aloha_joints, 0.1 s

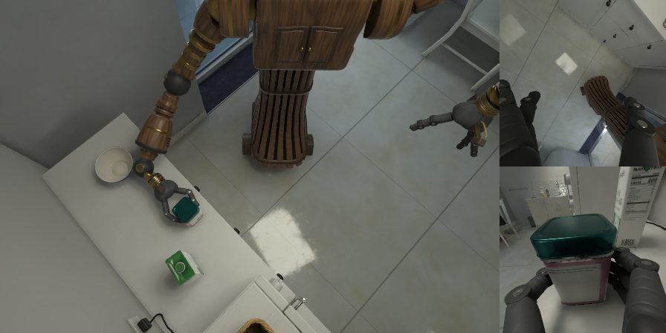R joints 12 34 52 -59 65 164, 605 -406 50, 67 71 -21, 72 -69 0, 67, tips 0 -47 145, 23 38 146, 0 38 146, -23 38 146. L joints -2 125 118 -47 63 -87, 445 367 414, 9 -25 -96, -28 -94 21, 126, tips 0 76 145, 23 -103 129, 0 -74 147, -23 -103 129. Torso joints 808. Camera 828 -160 1249, -32 -1 -95, -2 100 0
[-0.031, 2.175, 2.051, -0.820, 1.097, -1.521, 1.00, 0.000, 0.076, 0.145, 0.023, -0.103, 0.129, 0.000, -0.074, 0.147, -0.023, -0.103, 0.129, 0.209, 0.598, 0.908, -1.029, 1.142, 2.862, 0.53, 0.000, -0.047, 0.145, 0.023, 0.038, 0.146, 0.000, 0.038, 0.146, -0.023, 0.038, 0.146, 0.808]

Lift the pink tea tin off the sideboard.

[-0.016, 2.054, 2.052, -0.861, 1.090, -1.605, 1.00, 0.000, 0.076, 0.145, 0.023, -0.103, 0.129, 0.000, -0.074, 0.147, -0.023, -0.103, 0.129, 0.209, 0.598, 0.909, -1.029, 1.141, 2.862, 0.41, 0.000, -0.003, 0.132, 0.023, 0.011, 0.140, 0.000, 0.012, 0.141, -0.023, 0.013, 0.141, 0.808]
